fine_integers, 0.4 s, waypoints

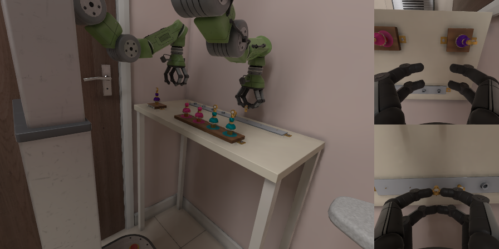R 612 -70 65, 0 0 -100, 1 100 0, 12, tips 18 -14 130, 18 14 131, -18 6 129, -18 -6 129. L 447 262 123, 0 0 -100, 1 100 0, 45, tips 18 30 131, 18 -31 131, -18 -31 131, -18 31 131. Base. Camera -159 -523 257, 63 70 -32, 76 -65 7
61225,-6981,6468,114,31379,23,1177,1846,-1392,13032,1842,1385,13064,-1842,597,12941,-1842,-585,12920,44728,26151,12277,-165,-31402,18,4516,1848,3045,13095,1842,-3071,13102,-1842,-3058,13068,-1842,3056,13066,0,0,0

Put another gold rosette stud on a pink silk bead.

47938,-1857,10952,120,31436,8,0,1845,-796,12735,1842,505,12555,-1842,-130,12511,-1842,56,12488,44690,26160,12299,-165,-31408,16,4556,1848,3031,13096,1842,-3089,13088,-1842,-3078,13058,-1842,3034,13056,4,-2,0
